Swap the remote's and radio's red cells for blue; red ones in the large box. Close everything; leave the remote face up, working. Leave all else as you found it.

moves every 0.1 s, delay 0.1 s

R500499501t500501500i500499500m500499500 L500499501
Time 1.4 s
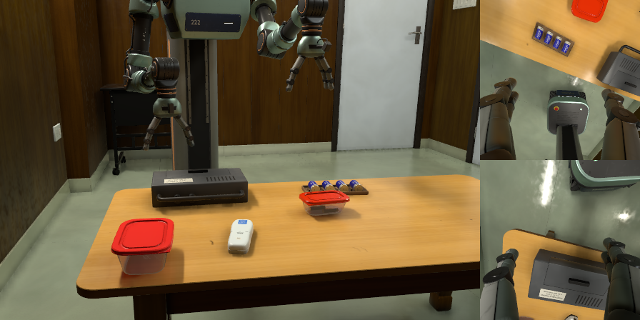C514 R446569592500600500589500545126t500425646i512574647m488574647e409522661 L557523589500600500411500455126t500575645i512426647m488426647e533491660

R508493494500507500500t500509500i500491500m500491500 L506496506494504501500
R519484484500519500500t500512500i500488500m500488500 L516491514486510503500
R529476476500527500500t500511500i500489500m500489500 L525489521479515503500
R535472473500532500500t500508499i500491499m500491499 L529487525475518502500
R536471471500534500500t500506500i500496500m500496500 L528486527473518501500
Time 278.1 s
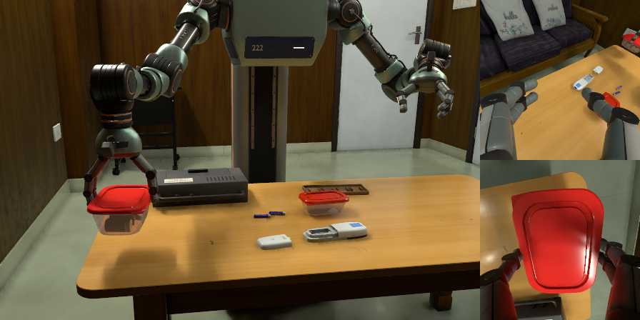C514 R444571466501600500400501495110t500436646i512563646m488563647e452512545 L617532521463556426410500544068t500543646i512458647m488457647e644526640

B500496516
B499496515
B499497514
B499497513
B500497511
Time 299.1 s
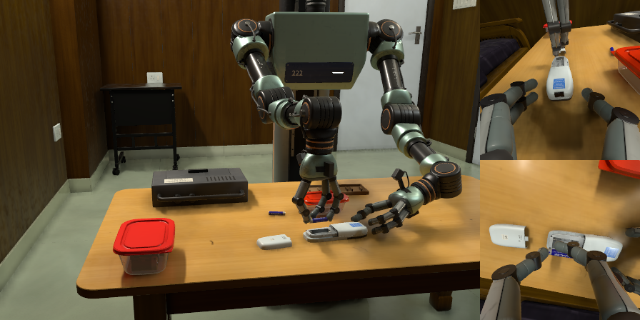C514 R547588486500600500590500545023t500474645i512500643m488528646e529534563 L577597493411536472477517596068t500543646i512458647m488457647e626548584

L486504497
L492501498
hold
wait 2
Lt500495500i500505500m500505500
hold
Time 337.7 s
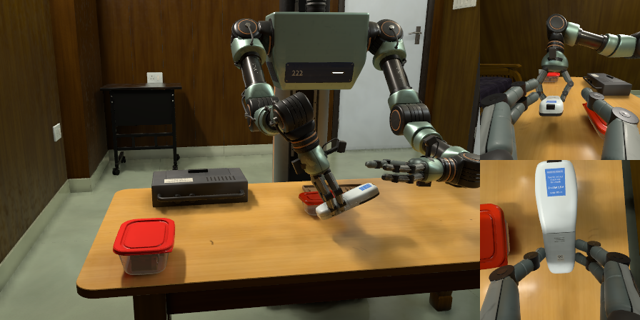C514 R558581493553585505515496401042t500471645i512530646m488529646e517543568 L587560502402486487486502599066t500542646i512459647m488459647e634549586

R511473517507502461500 L499468508501504515500
R512474517507502461500
R512475516507502462500 L500498502
R511477516507502464500 L497498501
R506484510505501476500 L486495500
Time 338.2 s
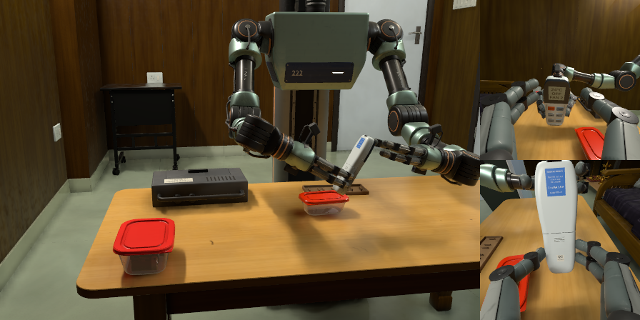C514 R565567501593534509510500400042t500471645i512530646m488529646e506550575 L586551504404473490490500599066t500542646i512459647m488459647e633550587

L475492498
L472492498
L479493499
L488495500
hold
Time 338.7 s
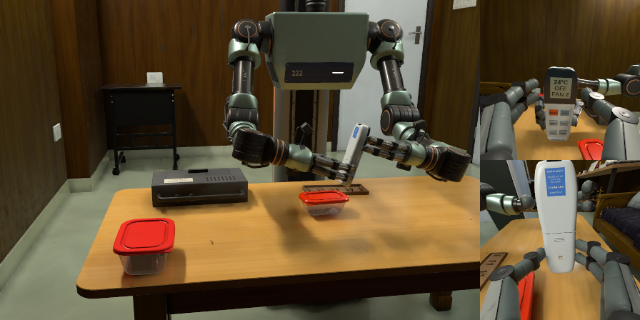C514 R565565502596526510510501400042t500471645i512530646m488529646e505551576 L576549503404473490490500599066t500542646i512459647m488459647e627550587

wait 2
Lt500495500i500505500m500505500
hold
Lt500495500i500505500m500505500
Lt500495500i500505500m500505500
Ri500482495 Lt500495500i500505500m500505500
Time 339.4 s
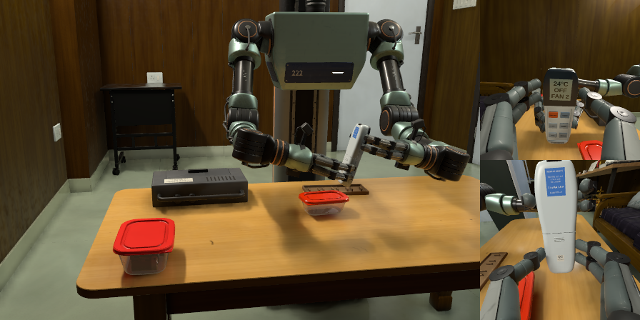C514 R565565502596526510510501400042t500471645i512530646m488529646e505550576 L576548503404473490490500599056t500537646i512464647m488463647e627550587

Lt500495500i500505500m500505500
Lt500495500i500505500m500505500
Lt500500499i500501500m500505500
Lt500495498i500503499m500504499
Lt500486497i500510498m500509498
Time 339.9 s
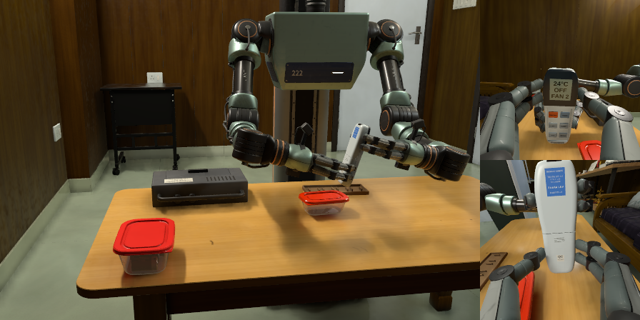C514 R565565502596526510510501400042t500471645i512529646m488529646e505550576 L576548503404473490490500599049t500534645i512468647m488468647e627550587

Lt500477494i500516496m500515496
L500499501t500477493i500517496m500516496
Lt500477493m500517496
Li500518496
Lm500518496
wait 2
Rt500511497i500491498m500491498
Rt500499500i500499500m500499500
Rt500498500i500501500m500501500
Rt500498500i500503500m500503500
Rt500497500i500504500m500504500
Rt500492500i500508500m500508500
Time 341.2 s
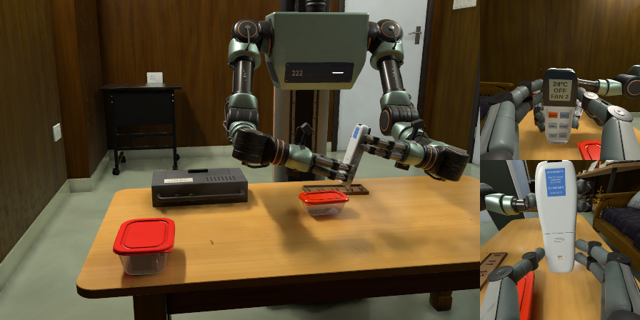C514 R565565502596526510510501400047t500468645i512532647m488532647e505550576 L576549503404473490490500599046t500532645i512469646m488469647e627550587

hold
hold
Ri500502500
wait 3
R501499501
hold
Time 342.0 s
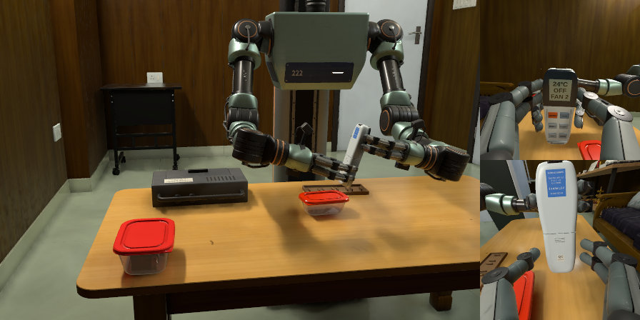C514 R565565502596526510510501400061t500460645i512539647m488539646e505550576 L576549503404473490490500599046t500532645i512469646m488469647e627550587

R496498500
R487496499
R480494499
R476492499
R481493499
